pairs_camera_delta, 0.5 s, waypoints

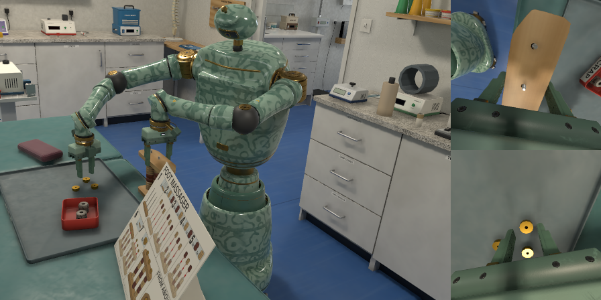R -525 84 1616, -9 92 38, 59 -26 76, 40. L -235 38 1498, -10 93 36, -82 12 -55, 68. Base. Camera 1463, 8 -92 -37

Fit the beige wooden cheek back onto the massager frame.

R: position x=+0 y=+0 z=+0 | L: position x=+0 y=-1 z=+0 rotation rx=-0.1 ry=+0.0 rz=+0.0 grip=+20 | base forward=+0 left=+0 turn_left=+0.0
